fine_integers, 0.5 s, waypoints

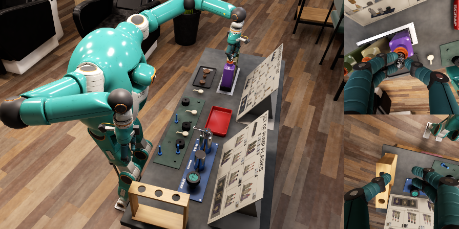R 269 -434 1092, 0 0 -100, -26 97 0, 36, tips 0 -27 145, 12 26 147, -12 26 147. L 486 404 1029, -2 7 -100, -38 -92 -6, 10, tips 0 13 146, 12 -15 147, -12 -14 146. Base. Camera 605 -985 1866, -23 69 -69, 95 31 0
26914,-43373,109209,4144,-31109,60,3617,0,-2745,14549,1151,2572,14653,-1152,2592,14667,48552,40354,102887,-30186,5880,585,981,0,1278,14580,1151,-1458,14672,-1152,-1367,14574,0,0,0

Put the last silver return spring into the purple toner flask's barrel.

26932,-43398,109195,4142,-31109,59,3587,0,-2733,14546,1151,2583,14647,-1152,2608,14664,48025,40745,104857,-30186,5879,590,0,0,711,14366,1151,-888,14485,-1152,-1045,14464,4,-10,-1
